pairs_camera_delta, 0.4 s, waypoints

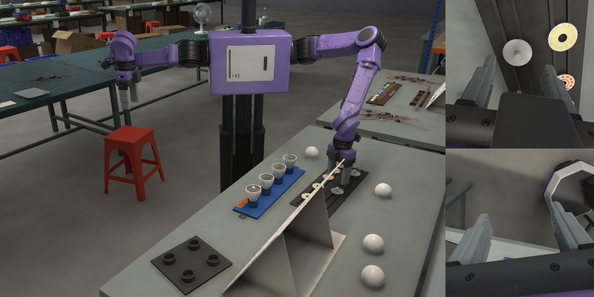R -340 -170 1383, 1 90 43, 16 -42 89, 75. L 423 104 1379, 1 90 43, -48 -38 79, 60. Base. Camera 770, -1 -90 -43

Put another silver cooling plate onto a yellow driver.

R: position x=-1 y=+0 z=+0 | L: position x=+1 y=+8 z=+2 rotation rx=+0.0 ry=+0.0 rz=-0.2 grip=-37 | base forward=+0 left=+0 turn_left=+0.0
